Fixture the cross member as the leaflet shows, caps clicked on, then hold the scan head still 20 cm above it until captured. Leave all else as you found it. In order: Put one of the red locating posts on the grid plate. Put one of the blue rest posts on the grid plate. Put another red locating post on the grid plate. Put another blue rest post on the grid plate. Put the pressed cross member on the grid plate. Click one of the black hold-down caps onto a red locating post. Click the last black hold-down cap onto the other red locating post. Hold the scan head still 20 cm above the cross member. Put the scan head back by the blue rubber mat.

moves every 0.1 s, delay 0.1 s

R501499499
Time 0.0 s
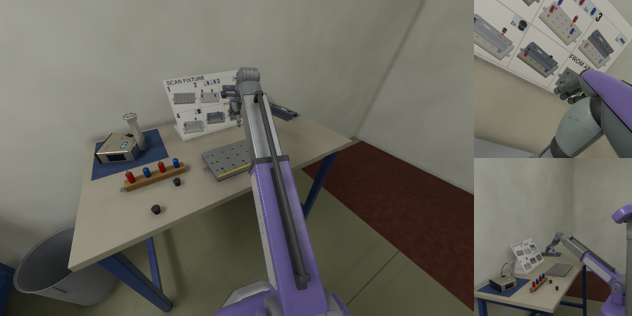C539 R497590433500600500471500596093t515490622i521603619m504605623r487605619l472601598e513552386 E484539

R501498499
R501495500e501496501
R501491500
R501488499e500489500
R500485499e500485499
R500481499e500482500
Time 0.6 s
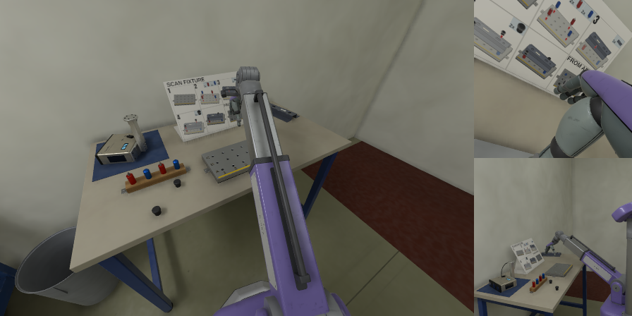C539 R497590433500600500471500596093t515490622i521603619m504605623r487605619l472601598e513552386 E484539

R501478499e500479500
R501474499e500475500
R501471500e500473501
R501472500e500474501
R501479499e500480500
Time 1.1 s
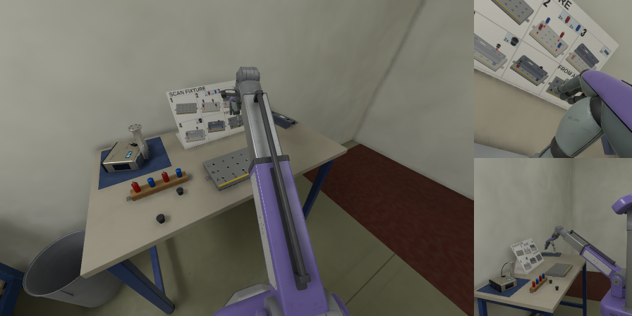C539 R497589433500600500471500596093t515490622i521603619m504605623r487605619l472601598e513552386 E484539

R501481499e500482500
R501479499e500479500
R501476499e500477500
R500477499e500478500
R500477500e499478501
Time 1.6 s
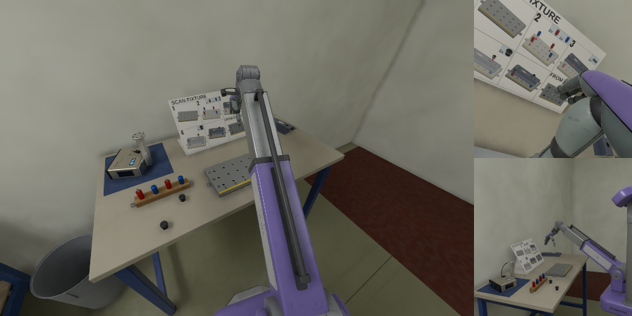C539 R497589433500600500471500596093t515490622i521603619m504605623r487605619l472601598e513551386 E484539

R501477500e501477500
R501476499e500477500
R501476499e500477500
R501475499e500476500
R501476499e500477500
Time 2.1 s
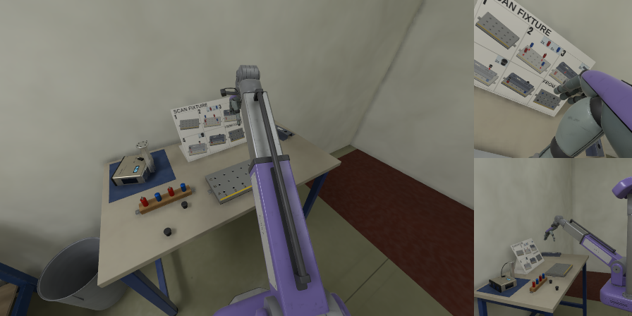C539 R497589433500600500471500596093t515490622i521603619m504605623r487605619l472601598e513551386 E484539

R501477499e500478500
R501477500e500478501
R501477500e501478501
R501476499e500477500
R501476499e499477500
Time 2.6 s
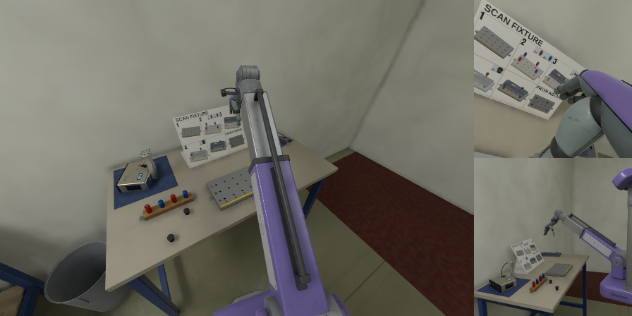C539 R497589433500600500471500596093t515490622i521603619m504605623r487605619l472601598e513551386 E484539

R501476499e500477500
R501476499e500477500
R501477499e500478500
R500477499e500478500
R500477499e500478500
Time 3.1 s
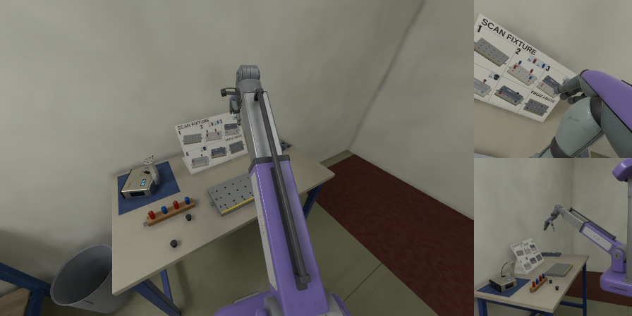C539 R497589433500600500471500596093t515490622i521603619m504605623r487605619l472601598e513551386 E484539

R501477499e500478500
R501477499e500478500
R501476499e500477500
R501476499e501477500
R501477500e501478501
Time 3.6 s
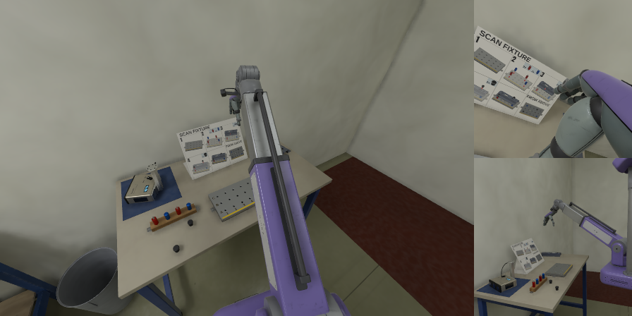C539 R497589433500600500471500596093t515490622i521603619m504605623r487605619l472601598e513551386 E484539

R501481500e500481501
R501485499e500485500
R501488499
R501492499e500493500
R501495499
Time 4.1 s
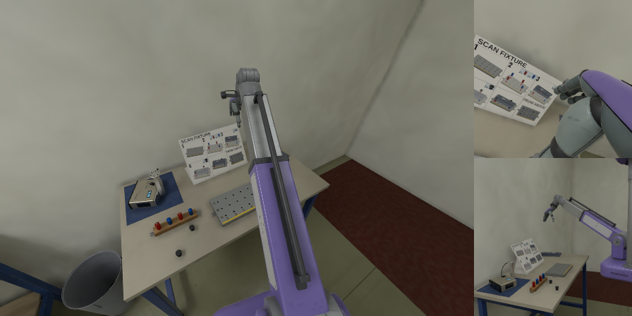C539 R497591433500600500471500596093t515490622i521603619m504605623r487605619l472601598e513553386 E484539

hold
hold
hold
Ri501500500r500496501
Rm501500500r500473503l501488505
Ri502500500m502500500r501446490l504462505
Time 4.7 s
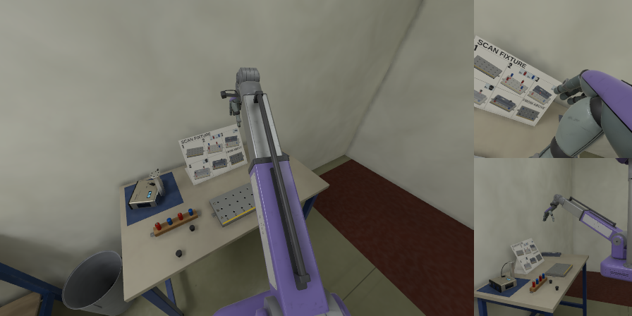C539 R497590433500600500471500596093t515490622i522603619m504605623r487602620l472601599e513553386 E484539

Rm502500500r503440468l508442489
Rr504457458l508448470
hold
Rr501495490l504490481
Rr500499497
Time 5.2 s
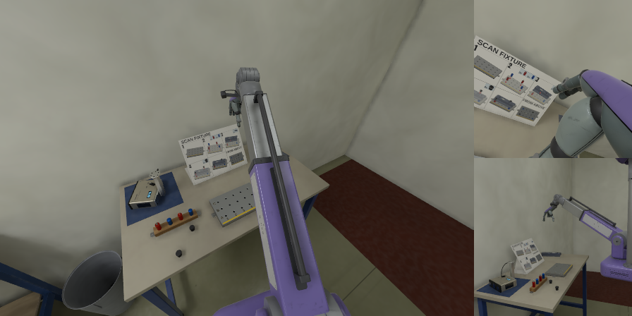C539 R497590433500600500471500596093t515490622i523603619m506605623r491532581l480534577e513553386 E484539

R499502497t500503500i500498501m500497500r500499497l502499496
R493508493500502500500t500506500i500495502m500494500
R486516487500504500500t500509500i500492502m500491500l500500499
R479525481500505500500t500510500i500490503m500490500
R475531477500505500500t500511500i500491502m500489500
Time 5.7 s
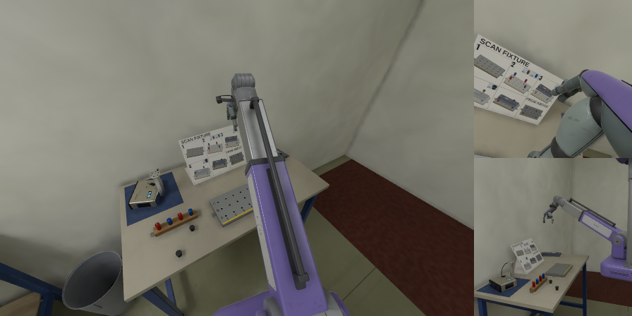C539 R493596429500600500475500597084t515498622i523597621m506597623r491531579l482532571e510556383 E484539

R473533476500506500500t500511500i500493501m500489500
R472534475500506500500t500510500i500492501m500489500
R471536474500507500500t500508500i500491500m500489500
R471536474500507500500t500506500i500490500m500489500
R471535474500506500500t500505500i500490500m500495500
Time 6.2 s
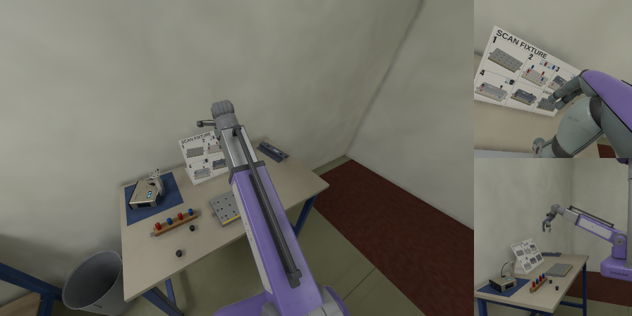C539 R478615416500600500487500599053t515513622i523582623m506580623r491531579l482532570e495573369 E484539

R471535474500506500500t500506500i500495500m500495500
R472534475500507501500t500506500i500495500m500496500
R472535475500507501500t500498500i500498500m500498500r500500499
R472535475499506500500t501509498i500492499m500493498r500499497l501500498
R471535475499506500500t500498500i500498500m500499500r500500499l500501500
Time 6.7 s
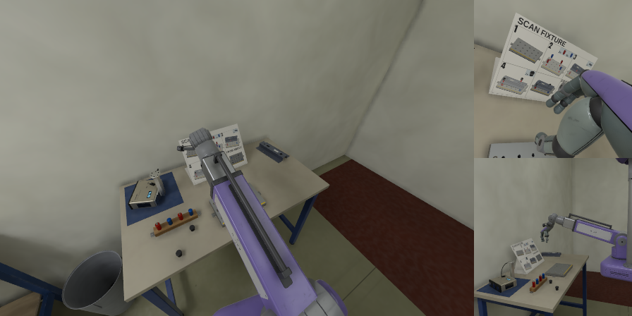C539 R460636401500600500500500600037t515520622i523572623m506571623r491531578l482532570e477593353 E484539

R472534475500506500500t500501500l500500501
R472535474500506500500t499501500m500501500
R472535475500507501500t501516496i500494499m500493498r500499497l501500499
R471535475500507501500t500502500i501500500m500501500r500499500l501500501
R471534475499506500500t500498501i500502500r500500501
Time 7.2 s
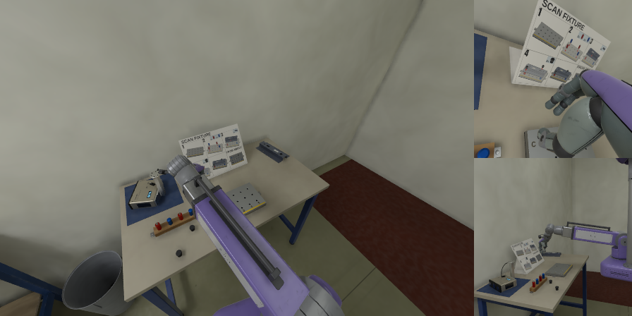C539 R446654389500600501512499599024t516529620i523568622m506567622r491531577l482532569e465606343 E484539

R472534475499506500500t499494502r500500501
R472535475500506501500
R474535476500506501500r500500499
R477535479500506500500
R482533484499504500500
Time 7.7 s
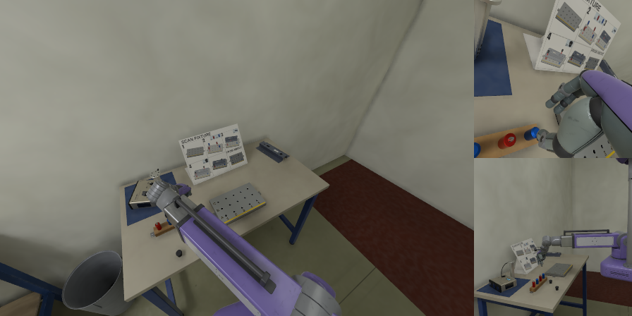C539 R431673376500600501523499597033t515524622i523572623m506572623r491531579l482532571e450622333 E484539

R490528491499502500500
R497520496
R500509499
R501501500
hold
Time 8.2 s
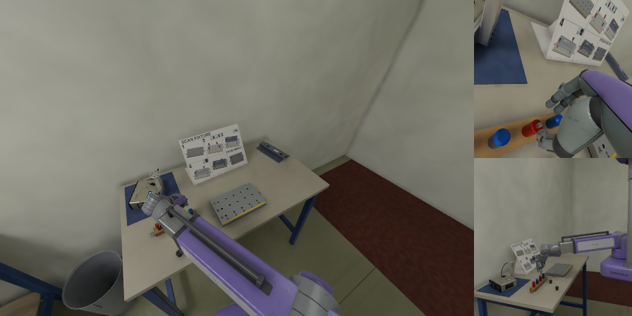C539 R427684373500600500526500597034t515523622i523572623m506572623r491531579l482532571e444632330 E484539

hold
hold
hold
R501498499
R502498499
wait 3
R500507500
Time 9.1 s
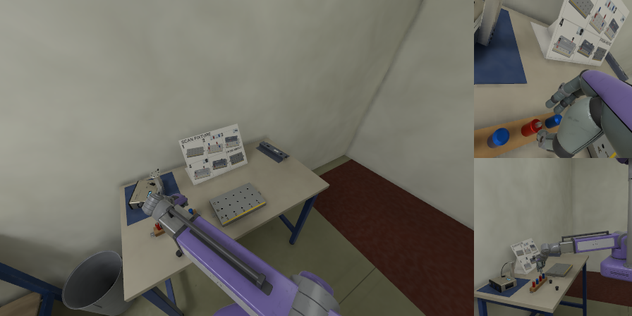C539 R427684373500600500526500597034t515523622i523572623m506572623r491531579l482532571e444632330 E484539

R500516500
R500522499
R501522499
R501518500
R501515500
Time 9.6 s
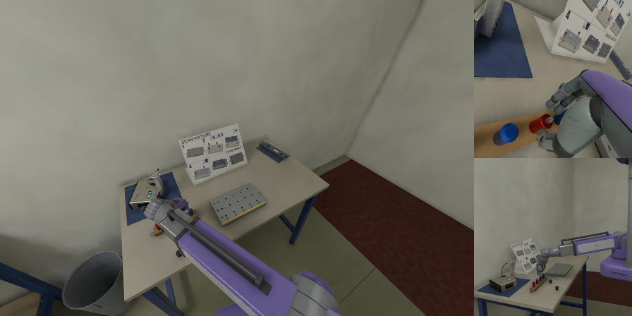C539 R427693372500600500526500597034t515523622i523572623m506572623r491531579l482532571e443639330 E484539

R501508500
hold
hold
R501499500t500502500m500499500
R501500500t500506500i500496500m500496500
hold
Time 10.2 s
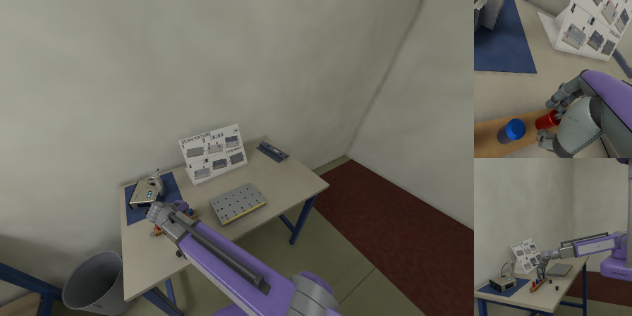C539 R427697373500600500526500597032t515525622i523572623m506571623r491531579l482532571e443642330 E484539

Rt500505500i500496500m500496500
Rt500505500i500496500m500496500
Rt500505500i500496500m500496500
Rt500499500i500496500m500496500
R501500500i500496500m500496500
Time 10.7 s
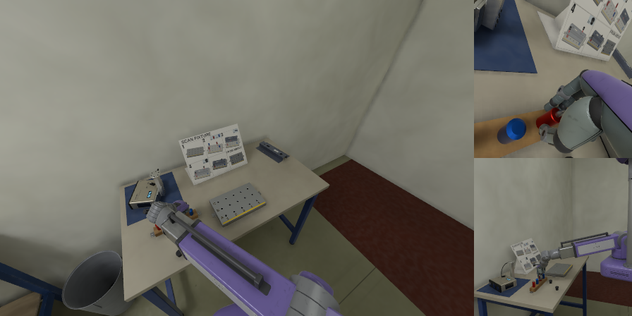C539 R427697373500600500526500597018t515532622i523565623m506565623r491531579l482532571e443643330 E484539

Ri500496499m500501500
Ri500496499m500502500
Ri500499500
Rt500507498i500501500m500496499l500500499
Rt501509498i500499500m500495499r500499496l501500497
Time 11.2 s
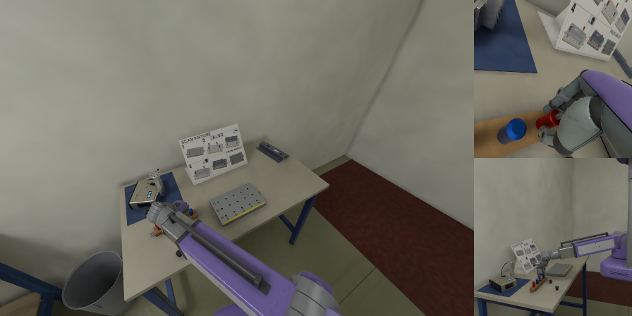C539 R427697373500600500526500597020t515529622i524561623m506565623r491531579l482532571e443643330 E484539

R501497499l502499496
R501489499t501507498i499496499m500496499r500499496l502499496
R501479500t501508497i499495499m500494498r500499496l502499496
R503472501t501509497r500499496l501499496
R506469503500501501500t501510497i499495499m500494498r500499496l501499496
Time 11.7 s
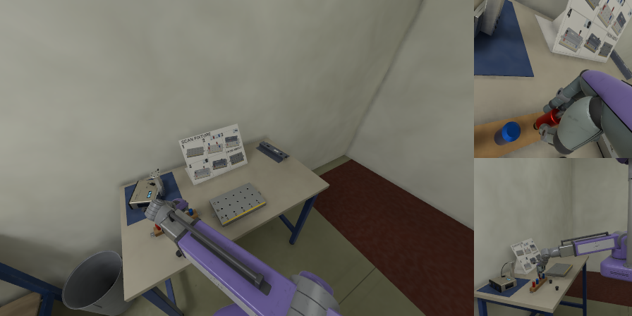C539 R427691372500600500526500597016t515532622i524561623m506562623r492530573l483530564e443639330 E484539

R513472507r500499496l501500497
R521476511500502500500t501511497i499495499m500494498r500499496l501500497
R532484517500503500500t501513496i499494499m500493498r500499496
R541491522500504500500t501514495m499493497r500499496l500500498
R545496525500504500500t501515495m499492497r500500496l500501499
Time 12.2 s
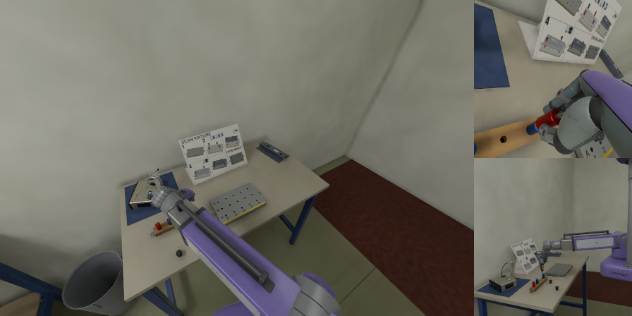C539 R438680379499600500530500596015t515531622i523560622m507562623r492528568l484530559e451629334 E484539

R545498525500504499500l500501499
R545499525501505499500r500500497l500501499
R546499525501505500500
R547500525500505500500
R545499525500504500500r500501498
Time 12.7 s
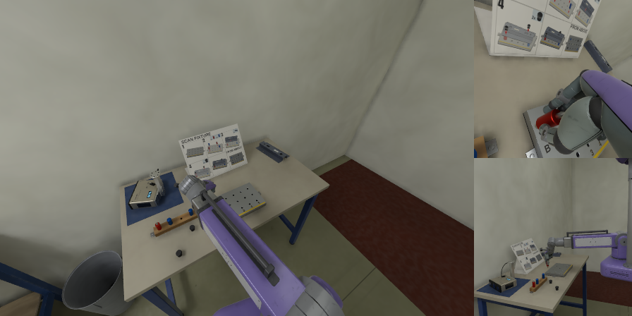C539 R461679392499600500537501593015t515532622i523560622m506562623r492528565l483531557e469628344 E484539

R546499525501504499500
R546499525501504499500
R546499525501505500500
R546499525501505500500
R546500526501505499500
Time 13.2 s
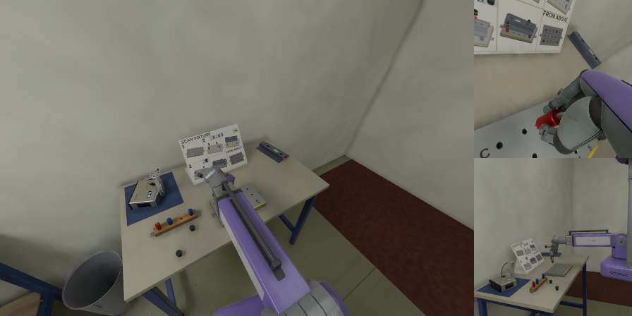C539 R485679406499600500545501590015t515532622i523560622m506562623r492529564l483531556e486628356 E484539

R544502525500504499500
R537512521500503500500
R529522515501503500500
R517525508
R506521503
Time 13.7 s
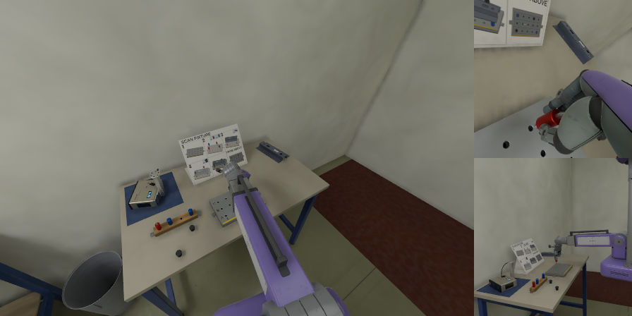C539 R504686417499600500550501587015t515532622i523560622m506562623r492529564l483531556e501632367 E484539

R502512500
hold
hold
R500499499
hold
hold
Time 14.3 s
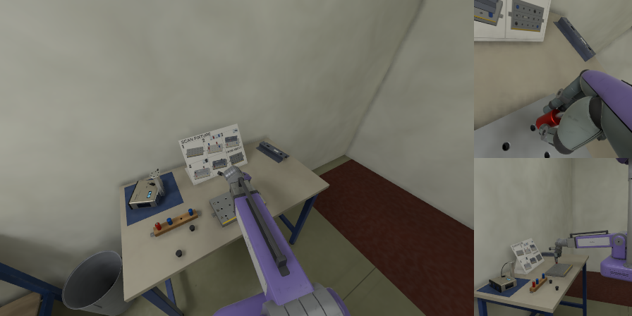C539 R505690417500600500550500586015t515532622i523560622m506562623r492529564l483531556e502637368 E484539

hold
R500500499
hold
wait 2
R501504500500500498500
R500509500500500496500
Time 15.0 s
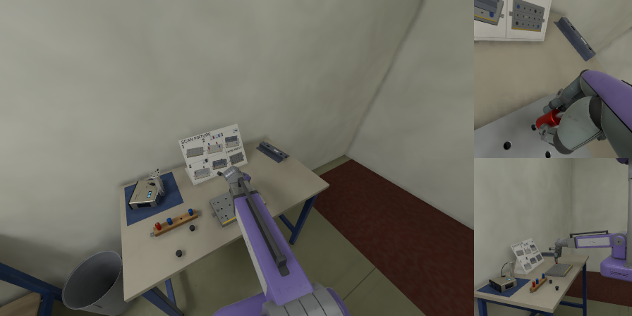C539 R505691417500600500550500586015t515532622i523560622m506562623r492529564l483531556e502637367 E484539

R500511500
R500510500500500499500
R501510499
R501509499
R501505500t500514495m500492496
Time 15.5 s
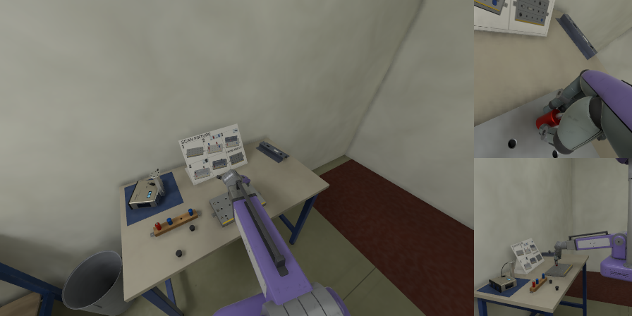C539 R505697417503600500550498586015t515532622i523560622m506562623r492529564l483531556e500642368 E484539

hold
hold
Rt500507498i500497500m500496499
R501499499t501500500i500501500m500500501r500500499
Rt500499500m500501500r500500499
Rr499500500
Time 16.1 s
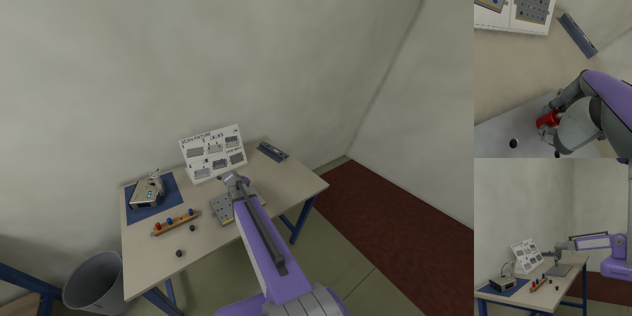C539 R505698418503600500550498586016t515531622i524560622m506562623r492529564l483531556e500643368 E484539

R500499500i500501500m500501499r499500500
R501497500t500499500i500501500m500501500r500500499
R501489500t500495499i500506500m500505500r500500501l500500501
R500478499t500492499i500510500m500508500r500500505l500500502
R497466497t500495500i500508500r499501509l500500506
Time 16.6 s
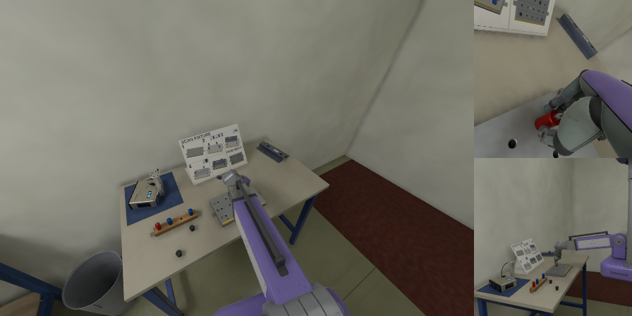C539 R505696418503600500550498586021t515528622i524563623m506565623r492529565l483531557e500642368 E484539

R491460494l500501510
R477469486r499502507l499501510
R463484478t500501500r500501503l499501507
R455495473500500501500r500501503
R454501472l500501502
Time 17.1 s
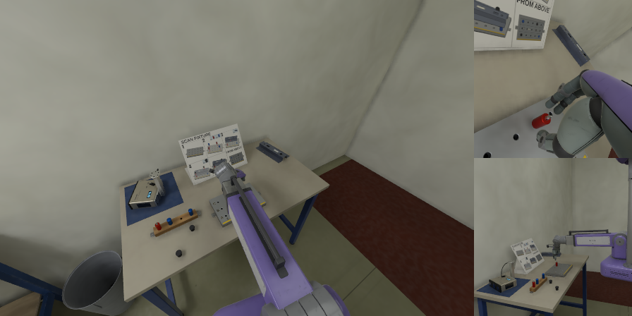C539 R495681412503600501550498586034t515523622i524571623m506572623r491531576l482532568e493630363 E484539

R454503472l500501502
R454502473499500501500
R454502473
R453503472499500502500
R454503473
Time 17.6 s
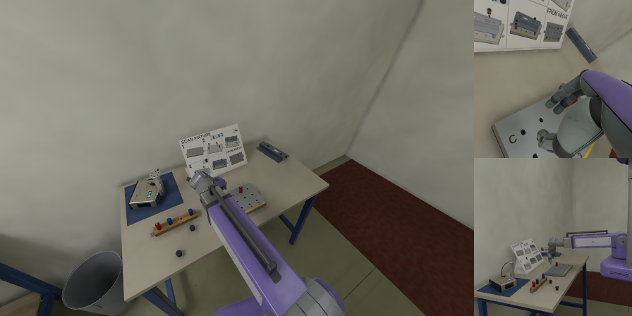C539 R468682396502600501550498586033t515524622i524571623m506572623r491531578l482532570e469630348 E484539

R454502473
R455502474
R457503475
R466508480499500502500
R476515486
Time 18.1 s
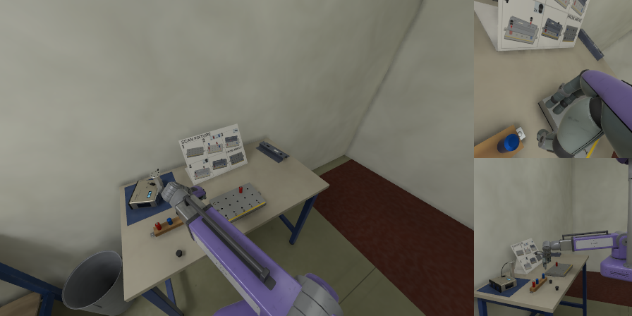C539 R446683383502600501551499586033t515524622i524571623m506572623r491531578l481532570e453631340 E484539

R488521493
R495524497
R500522499
R501518499
R501510500
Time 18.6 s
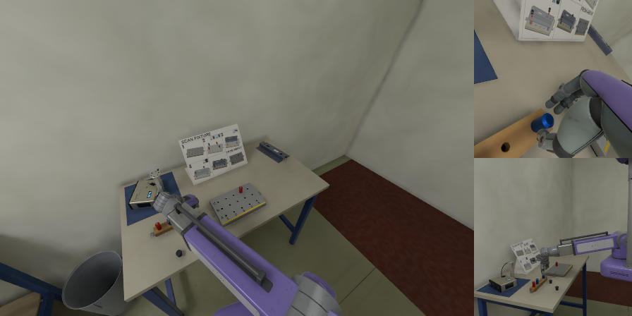C539 R439694379500600500551500586033t515524622i524571623m506572623r491531578l481532570e447640337 E484539

hold
hold
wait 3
R502499500
hold
hold
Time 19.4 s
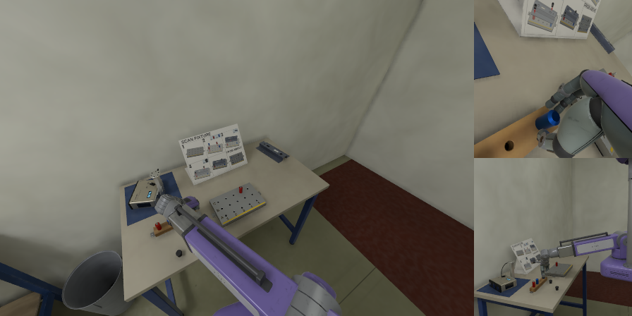C539 R439697379500600500550500586033t515524622i524571623m506572623r491531578l481532570e447642338 E484539

hold
Rt500503500i500497500m500497500
R501500500t500505500i500495500m500496500
Ri500495500m500496500
R501500500t500504500i500495500m500496500
Rt500504500i500495500m500496500
Ri500495499m500496500
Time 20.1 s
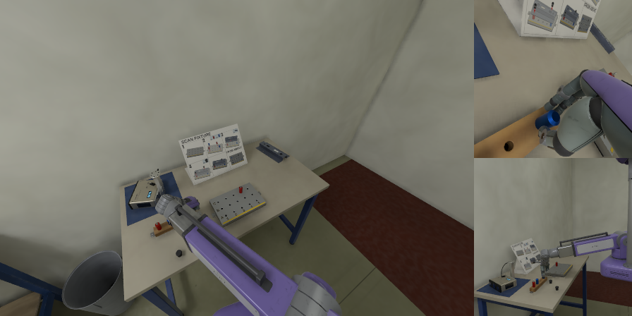C539 R439697379500600500550500586023t515529622i524566623m506567623r491531578l481532570e447643338 E484539

Rt500504500i500495499m500496500
Rt500499500i500501500m500496500
Rm500496500
Rt500505499i499500500m500499500l501500500
Rt501511497i499497500m500498499r500499497l501499498
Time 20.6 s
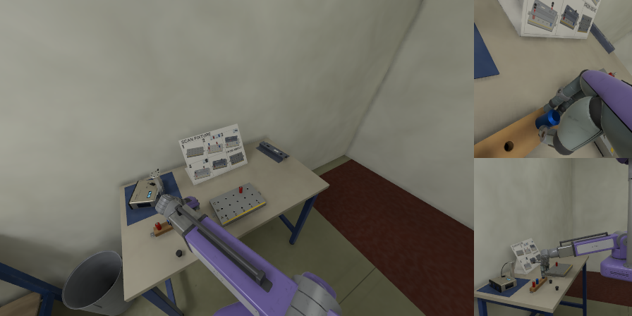C539 R439697379500600500550500586019t515529622i524563623m506561623r491531578l481532570e447643338 E484539

Rt501510498m500499499r500499496l502499496
Rm500497498r500499496
R501498500t500508498i500495499m500496498r500499496l502499496
R501489500t501510497m500495498r500499496l501499496
R502480500r500499496l501499496
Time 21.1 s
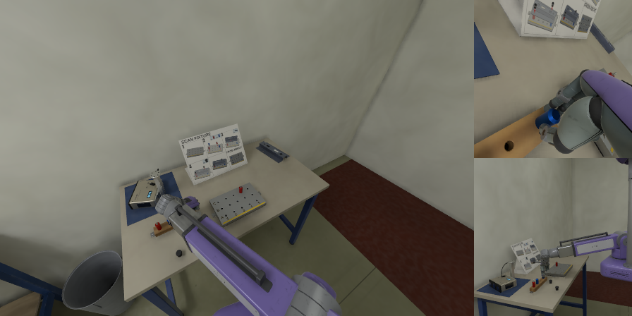C539 R439697379500600500550500586016t515532622i523563623m506562623r492530574l483531565e447643338 E484539

R504474501t501511496i499494499m500494498r500499496l501500496
R508471504t501512496r500499496l501500497
R518476509t501513495i499492498m500493497r500499496l500500497
R528483515r500499496
R537491520t501514495r500500496l500501498
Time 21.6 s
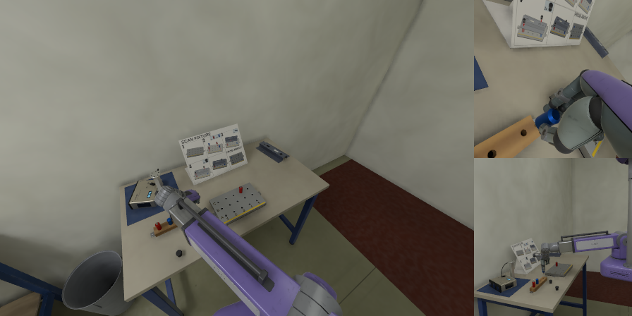C539 R443685381500600500551500586015t515532622i524562623m506561623r492528569l484530559e451632339 E484539

R542496523t502515495
R545499524501500500500m499493497r500500497
R544501524i498492498r500500497
R540506522
R533511518
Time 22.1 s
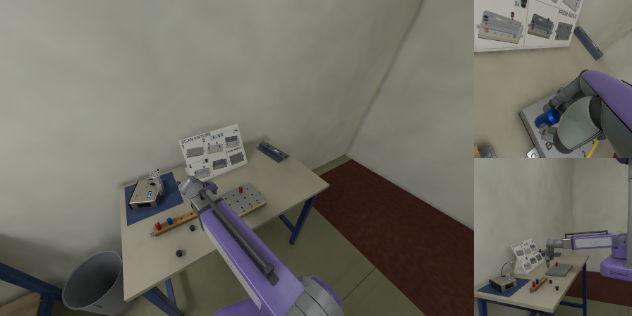C539 R464683393499600500550501586014t515533622i524562623m506561622r492528565l483531557e469631348 E484539

R521516511
R510518504
R503512500
R501503500
hold
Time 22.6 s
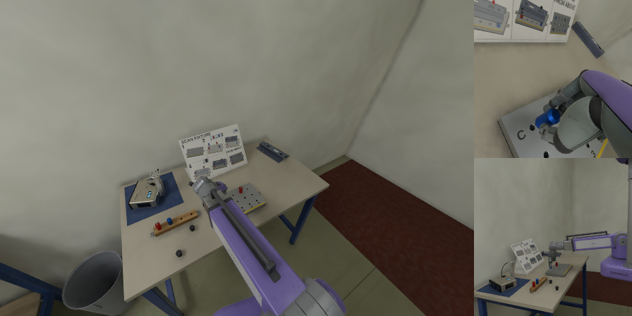C539 R473690399500600500550500586014t515533622i524562623m505561622r492528564l483531556e476637352 E484539

hold
R501504498501500500500
R501509497
R500511498501500500500
R500511499
